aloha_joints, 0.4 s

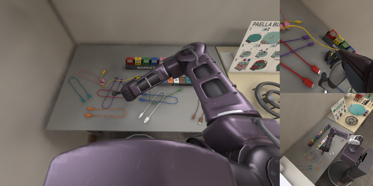R joints 78 6 -125 104 32 -80 128, 431 43 842, 3 -1 -100, 99 -13 3, 16, tips 14 19 90, 14 59 92, 5 37 62, -8 34 55, -18 33 50. Torso joints 730. Base. Head 0 63. Camera 115 1 1431, 45 0 -89, 0 -100 0
[1.367, 0.107, -2.187, 1.811, 0.559, -1.392, 2.235, 0.20, 0.014, 0.019, 0.090, 0.014, 0.059, 0.092, 0.005, 0.037, 0.062, -0.008, 0.034, 0.055, -0.018, 0.033, 0.050, 0.730, 0.000, 0.000, 0.000, 0.000, 1.099]

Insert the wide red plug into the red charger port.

[1.352, 0.101, -2.190, 1.791, 0.553, -1.386, 2.234, 0.20, 0.014, 0.019, 0.090, 0.014, 0.059, 0.092, 0.005, 0.037, 0.062, -0.008, 0.034, 0.055, -0.018, 0.033, 0.049, 0.730, 0.000, 0.000, 0.000, 0.002, 1.098]
